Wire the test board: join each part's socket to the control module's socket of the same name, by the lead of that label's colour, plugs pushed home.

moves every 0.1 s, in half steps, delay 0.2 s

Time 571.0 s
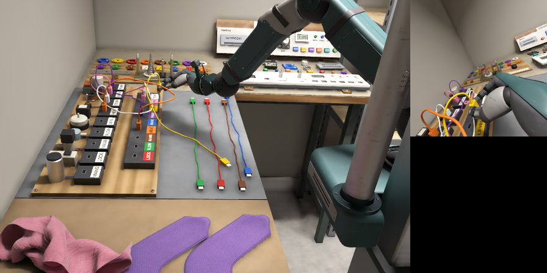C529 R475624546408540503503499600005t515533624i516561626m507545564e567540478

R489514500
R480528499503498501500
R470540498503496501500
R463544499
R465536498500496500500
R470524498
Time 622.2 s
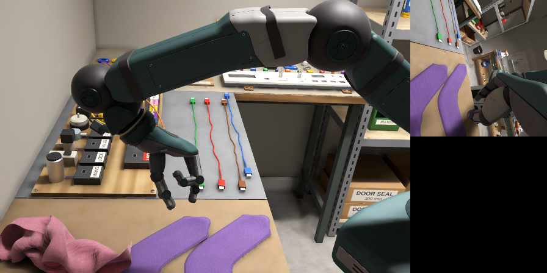C529 R497611392520590461589500546014t515526625i515567625m506544574e549537392

B500500427
B500500429
B500500435
B500500443
B500500454
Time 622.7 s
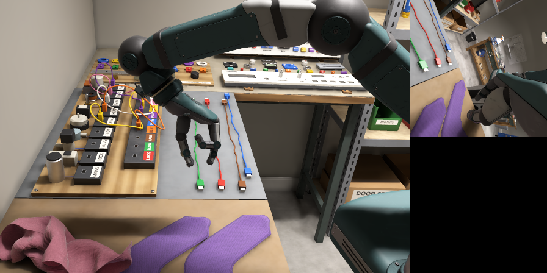C529 R506611424509590457598500521014t515526625i515567625m506544574e556537410

R499500498 B500500468
R499500496 B500500484
R498500494500498500500 B505500495
B517500501
B529500501
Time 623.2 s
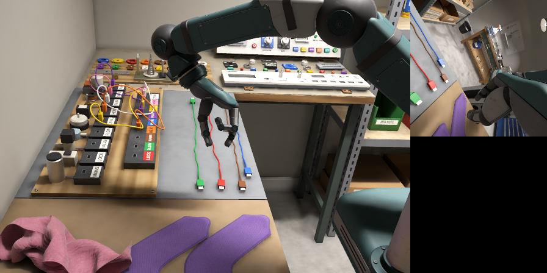C529 R515611441502590456600500506014t515526625i515567625m506544574e562537421

B531500501
B520500500
hold
hold
hold
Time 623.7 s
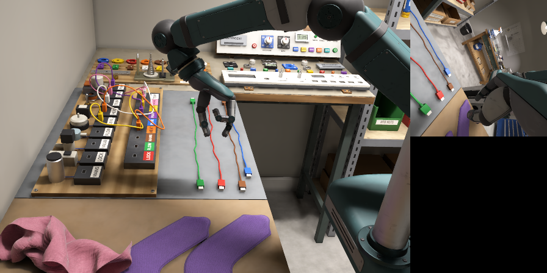C529 R514611453503590456600500506014t515526625i515567625m506544574e561537432

hold
hold
hold
R487548505
R472600510
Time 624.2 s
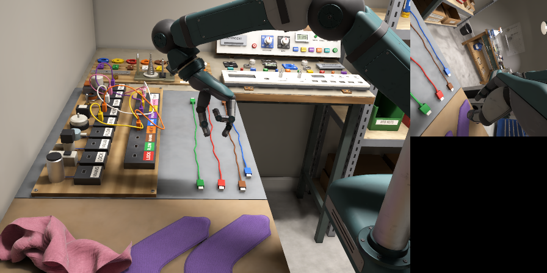C529 R514611452503590456600500506014t515526625i515567625m506544574e561537431

R464622513
R469612514
R484568508
R495524504
hold
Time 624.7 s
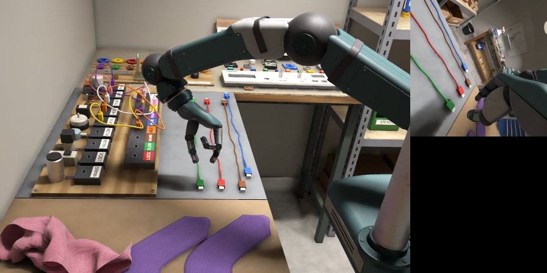C529 R507636455504590456600499507014t515526625i515567625m506544574e551555436

R500498500
hold
hold
hold
hold
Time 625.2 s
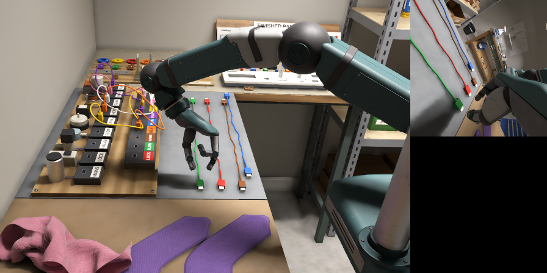C529 R507637455503590456600500507014t515526625i515567625m506544574e551555436

hold
R502498499
hold
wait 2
R501512502497498499500
R500524504496498500500
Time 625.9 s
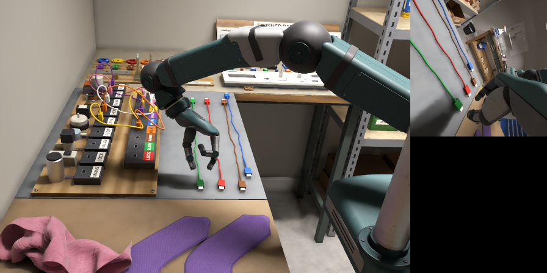C529 R507637455503590456600500507014t515526625i515567625m506544574e551555436

R499536509493496498500
R499540509491496499500
R500536506494496500500
R501526502
R500520500
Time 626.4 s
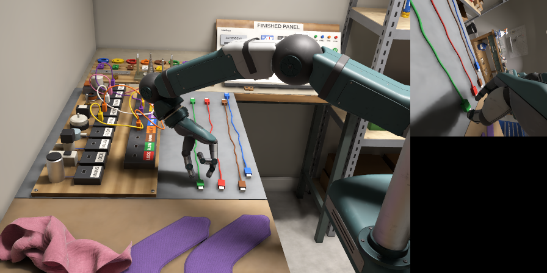C529 R507645457505587451599499510014t515526625i515567625m506544574e549563438

R500516500
R500512500
R500508500
R500504500
hold
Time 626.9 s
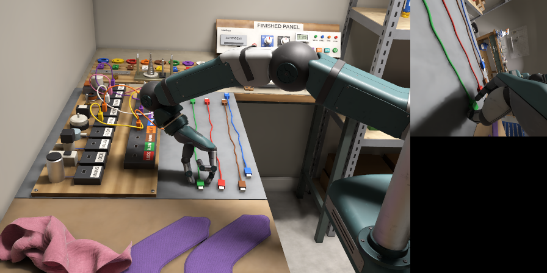C529 R507649457505587451599500510014t515526625i515567625m506544574e549566439

hold
Rt500506500i500495500
hold
Ri500494500
Rt501505500i501493500
Rt501505500i501493500
Rt501501500i501496499
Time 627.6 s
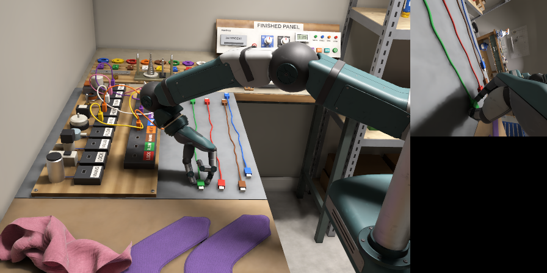C529 R507649457505587451599500510008t515531625i515564626m506544574e549566439

Rt501506498i502491497
Rt501511496i502486495m500500497
Rt501515495i502484494
Rm500500497
Rt502515495i503484495m500500497
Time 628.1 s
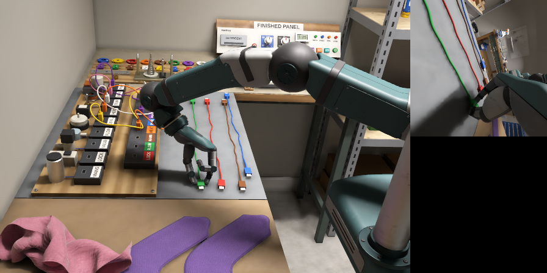C529 R507649457505587451599500510005t515533624i515561626m507544572e549566439

Rm500500497
Rm500500497
hold
Rm500500497
R500500500
R500494500
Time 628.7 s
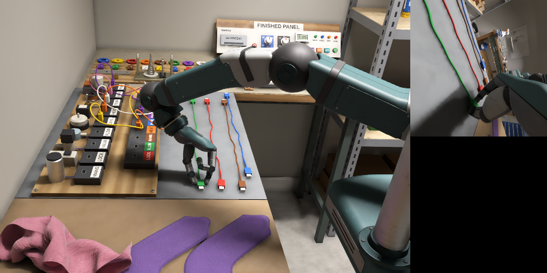C529 R507649457505587451599500510004t515533624i516561626m507544567e549566439

R500484500m500500497
R500470500t501510497i501488496
R499458509500500504500t501507498i501492497m500501498
R497448527502502510500
R495446549502502518500i501493498m500500501
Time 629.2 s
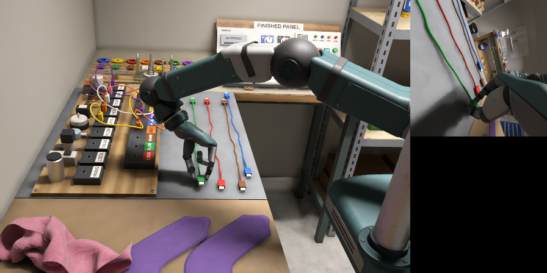C529 R507645457505587451599500510005t515533624i516561626m507544563e549564438

R492452571504502528500
R489458585505500532500
R488460590508500533500
R486462588512498532500i501492498
R487462586512498532500t501509497i501490497
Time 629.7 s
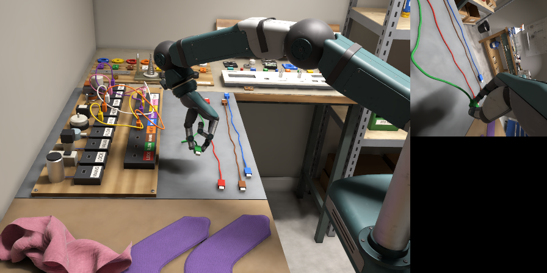C529 R503631477482587455596525510005t515533624i516561626m507545564e557554445

R487464580512496527500t501510497i501489497m500500499
R490470565513496523500t502512497i502487496
R492482543510498516500t501513496i502486495
R496490518t501512497i502488496
Rt501507498i501492498
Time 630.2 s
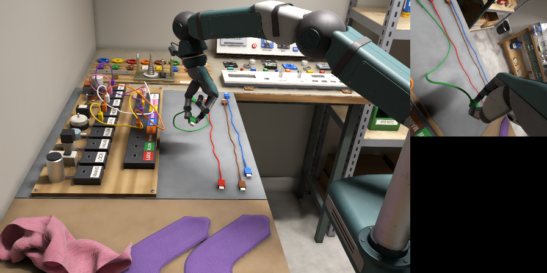C529 R500623496464585463588545516005t515533624i515561626m507545563e563552450

R499502498500500500500
Rt501508498m500500501
hold
B496500500
B484500500
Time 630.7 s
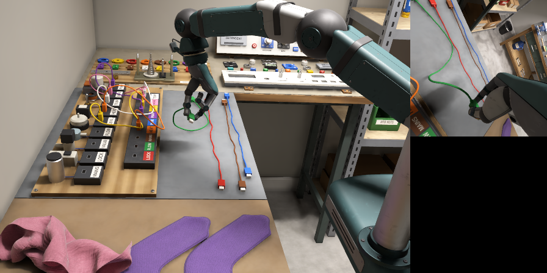C529 R500622496463585463588545516005t515533624i515561626m507545564e563552450

B468500500
B455500500
B448500500
B449500500
B457500500
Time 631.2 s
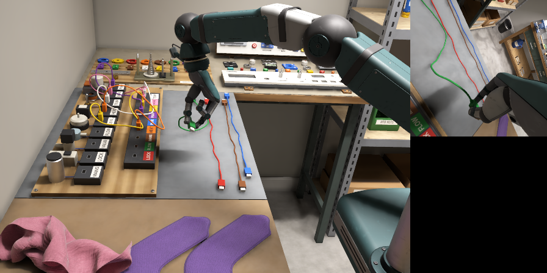C529 R501623478463585463588545516005t515533624i515561626m507545564e564552433

B471500500
B487500500
hold
hold
hold
